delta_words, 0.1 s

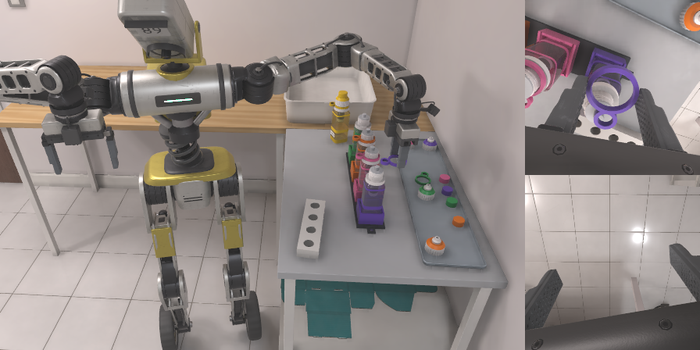R -395 538 803, 0 100 0, 99 0 16, 110. L 362 679 1026, 1 100 0, 7 0 -100, 50. Base. Camera 903, -1 58 81, 100 2 0

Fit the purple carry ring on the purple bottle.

L left 39 up 2 away 2 cw 6 tipleft 1 close 7 B500500500
